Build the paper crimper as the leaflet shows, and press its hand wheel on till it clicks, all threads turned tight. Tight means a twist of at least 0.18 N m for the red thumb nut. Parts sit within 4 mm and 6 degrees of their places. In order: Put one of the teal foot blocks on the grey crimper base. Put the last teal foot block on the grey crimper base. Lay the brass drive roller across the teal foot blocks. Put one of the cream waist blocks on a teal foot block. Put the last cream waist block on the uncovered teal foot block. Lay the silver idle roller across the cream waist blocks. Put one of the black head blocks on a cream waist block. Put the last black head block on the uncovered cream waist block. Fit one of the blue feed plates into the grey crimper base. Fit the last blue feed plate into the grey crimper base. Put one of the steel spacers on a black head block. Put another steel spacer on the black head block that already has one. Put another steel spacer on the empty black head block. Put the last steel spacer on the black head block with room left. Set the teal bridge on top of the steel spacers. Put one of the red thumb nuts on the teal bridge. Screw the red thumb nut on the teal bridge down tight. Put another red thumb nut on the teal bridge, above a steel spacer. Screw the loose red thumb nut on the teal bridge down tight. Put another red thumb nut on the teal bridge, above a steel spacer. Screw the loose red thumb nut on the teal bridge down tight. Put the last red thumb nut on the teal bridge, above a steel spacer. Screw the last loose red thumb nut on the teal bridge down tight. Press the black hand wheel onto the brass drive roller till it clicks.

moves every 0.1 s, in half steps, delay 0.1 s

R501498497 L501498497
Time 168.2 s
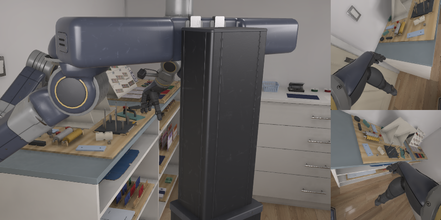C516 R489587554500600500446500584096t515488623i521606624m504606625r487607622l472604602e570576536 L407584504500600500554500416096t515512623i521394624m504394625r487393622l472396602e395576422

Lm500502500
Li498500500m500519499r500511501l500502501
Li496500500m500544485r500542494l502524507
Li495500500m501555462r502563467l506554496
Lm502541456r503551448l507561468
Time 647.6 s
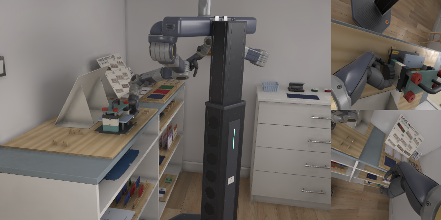C516 R540588770501600500411501546016t515525624i515569625m506543574r490540566l478539560e635557738 L447628687440526424451413509030t515484624i515423626m506455563r490457556l478458551e521568690

R438554475500486500500t500503500i500497500 Lt501489499
R421570468501482502500t501513497i501487496m500500498r500501498l501501498
R411578463503480501500t500503500i500495500m500500501r500501500l501500500e436544543 Lt500488498
R408582459503480501500i500498501m500500501r500500501e428540543
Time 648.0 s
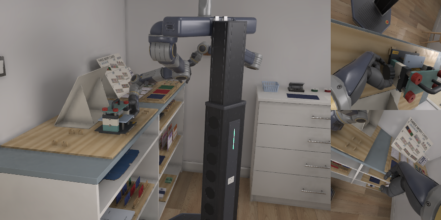C516 R530597766501600499408501538009t515529624i515564625m506543574r490540566l478539560e627563745 L447628687440526424451413509030t515484624i515423626m506455563r490457556l478458551e521568690

R405582458501480502500t500498502i500501502r500500501l500500501
R406582460501478502500t500502501i500499501
R406580460501478502500t501504499i501494498 Lt501487498i501515497
R408572461501480502500t502517494i503482493m500500497r500500497l500500498 Lt502487498i501516497
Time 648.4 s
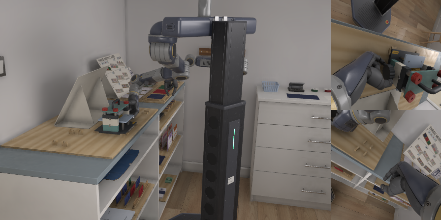C516 R507618757501600499402501521004t515533625i516560626m506543574r490540566l479539560e610573754 L447628687440526424451413509030t515484624i515423626m506455563r490457556l478458551e521568690

R412562465503482501500t500501500i499500500m500501500r500499500l500499500
R426544471503486501500i499506502m500500501r500500501l500500501e424518513
R444528475501490502500l500500501e444508509 Le497492505
R464514484501494502500
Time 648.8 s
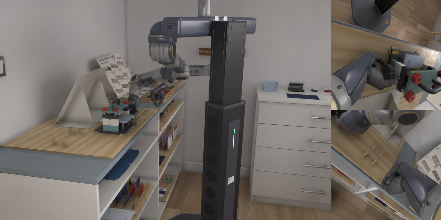C516 R490631750501600500400501509000t516539623i517554624m506544573r490540565l479539559e591579757 L447628687440526424451413509030t515484624i514423625m506455563r490457556l478458551e521568690

R481506491 Lt500488498i502514498
R492500496501498502500
R497498499m500500499
hold
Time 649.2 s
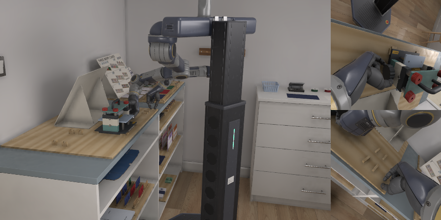C516 R483634747501600500400501505000t515535624i516558625m506543575r490540567l479539560e586580758 L447628687440526424451413509030t515484624i515423625m506455563r490457556l478458551e521567691

hold
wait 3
R498498494
hold
hold
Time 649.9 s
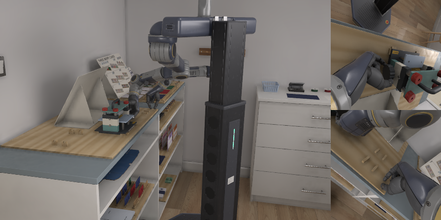C516 R482634747500600500400500504001t515535624i516558625m506544574r490540567l479539560e586580758 L447628687440526424451413509030t515484624i515423626m506455563r490457556l478458551e521567691

hold
R499504498
R499508498
R501512496
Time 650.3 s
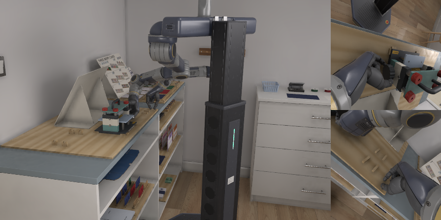C516 R482635747500600500400500504001t515535624i516558625m506544574r490540567l479539560e586580758 L447628687440526424451413509030t515484624i515423626m506455563r490457556l478458551e521567691

R501514496
R501514497
hold
hold
